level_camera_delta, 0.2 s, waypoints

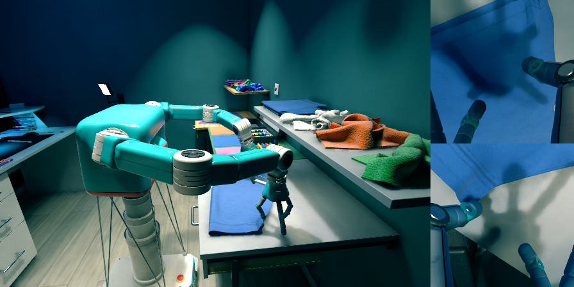R 182 488 637, -1 100 0, 100 1 5, 55, tips 0 -34 123, 96 0 109, 0 34 123, -96 0 109. L 174 479 1010, 29 95 7, 88 -29 38, 55, tips 0 34 123, 96 0 109, 0 -34 123, -96 0 108. Base. Camera 1298, -1 33 94, 100 3 0

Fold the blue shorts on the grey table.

R500498500500497500499t500500500i500500500m500500500r500500500 L478496484497484504501t500500500i500500500m500500500r500500500 B500500500
